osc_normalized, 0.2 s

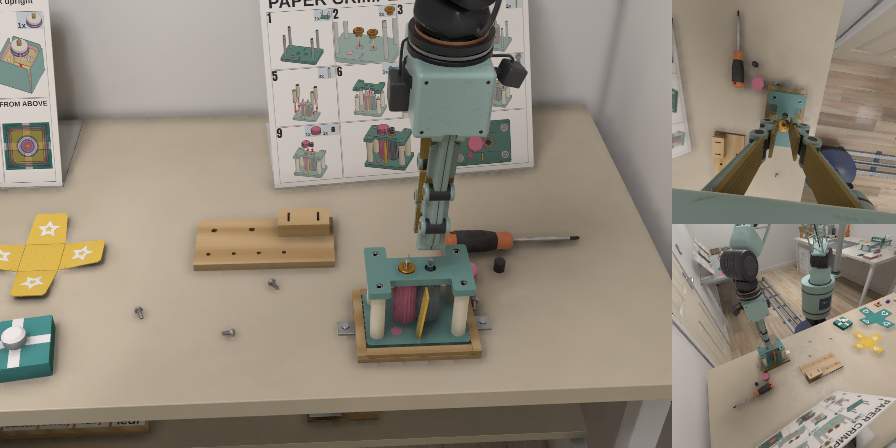R 525 -660 172, 0 2 -100, -100 0 0, 21. Base. Camera -322 -510 869, 77 -3 -63, -5 -100 0

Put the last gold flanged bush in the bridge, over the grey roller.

[-0.005, -0.024, -0.057, -0.002, -0.007, 0.002, 0.85, 0.000, 0.000, 0.000]
